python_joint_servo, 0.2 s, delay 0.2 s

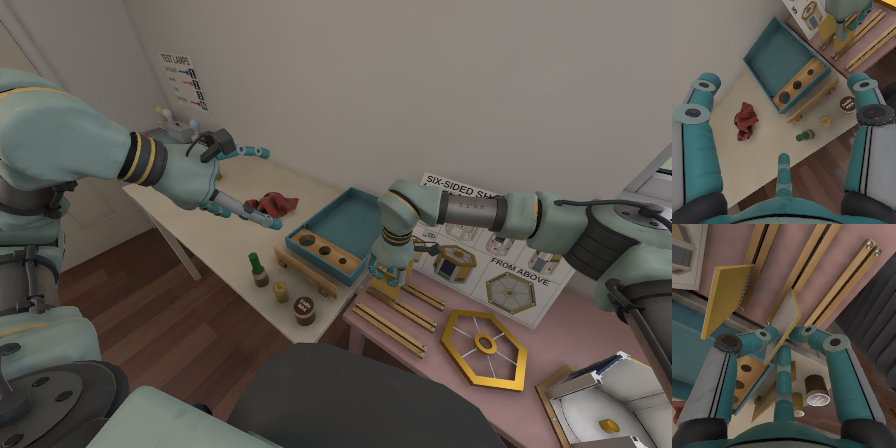R joints 92 11 -98 97 -122 99 74, 472 10 124, 5 -2 -100, -94 33 -5, 16, tips 0 -16 146, 13 7 146, -14 8 146. L joints 63 71 -12 144 -124 115 -97, 381 279 373, 66 -31 -68, -54 -83 -15, 142, tips 0 82 147, 71 -41 147, -71 -41 147. Torso joints 304. Base. Camera 105 28 607, 71 23 -66, 31 -95 0
right.servo_j([1.614, 0.198, -1.715, 1.694, -2.133, 1.736, 1.297])
right.gripper.move(0.016)
right.move_thumb(0.000, -0.016, 0.146)
right.move_index(0.013, 0.007, 0.146)
right.move_middle(-0.014, 0.008, 0.146)
left.servo_j([1.104, 1.231, -0.205, 2.517, -2.157, 2.012, -1.694])
left.gripper.move(0.142)
left.move_thumb(0.000, 0.082, 0.147)
left.move_index(0.071, -0.041, 0.147)
left.move_middle(-0.071, -0.041, 0.147)
torso.move(0.304)
base.move(0.000, 0.000, 0.000)

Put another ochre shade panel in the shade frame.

right.servo_j([1.606, 0.197, -1.716, 1.689, -2.135, 1.730, 1.301])
right.gripper.move(0.003)
right.move_thumb(0.000, -0.009, 0.147)
right.move_index(0.007, 0.004, 0.146)
right.move_middle(-0.009, 0.006, 0.146)
